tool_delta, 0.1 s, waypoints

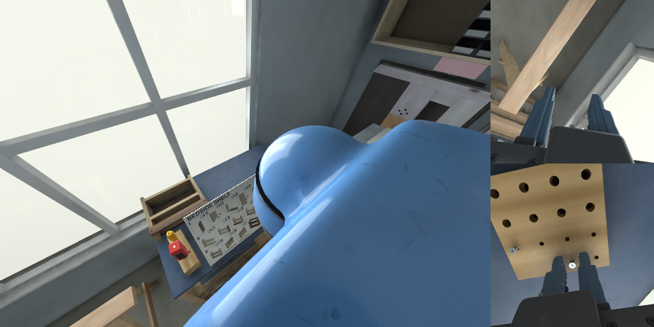R 218 862 614, 0 100 0, -33 0 -94, 18. L -831 574 -140, -27 96 2, -86 -25 45, 42. Base. Head -55 47. Camera 1761, 0 73 68, 100 0 0

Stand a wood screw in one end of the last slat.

R500500500500500501508 L500500500501500500500 E500500
